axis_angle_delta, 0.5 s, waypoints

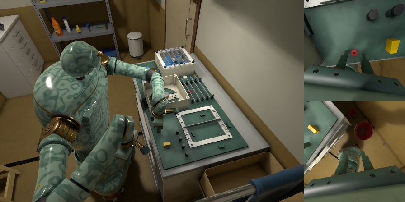R 387 -251 993, 0 -1 -100, -17 -98 1, 38. L 479 -8 857, 0 0 -100, 0 -100 0, 36. Base. Camera 544 -548 1659, -12 67 -73, 99 14 -4

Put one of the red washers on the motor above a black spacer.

right position: 0.0 0.0 0.0; rotation: 0.50 0.26 0.83 0.5
left position: -0.1 0.0 -1.3; rotation: -0.11 -0.85 0.52 0.1; gripper: 1.7
base: 0.0 0.0 0.0
